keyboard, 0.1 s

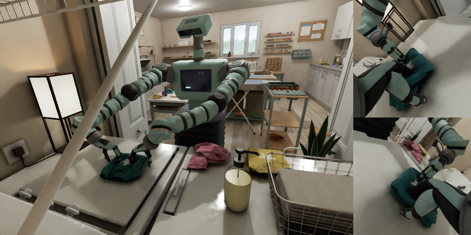R -311 437 659, 5 100 -1, 97 -5 -25, 37, tips 13 15 104, 18 64 105, 4 64 105. L -175 436 623, -6 100 1, 97 6 -23, 56, tips 12 -5 104, 18 -74 106, 3 -74 105. Base. Camera 470, -2 35 94, 100 6 0

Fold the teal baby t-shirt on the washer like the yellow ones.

R> f1 w1 L> a1 f1 s1 x1
